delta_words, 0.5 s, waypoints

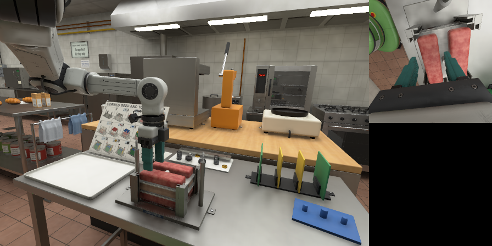R -90 255 557, 1 100 0, 39 -1 92, 56. Base. Camera 400, 1 22 98, 100 -3 0

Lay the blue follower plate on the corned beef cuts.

R up 82 B500500500
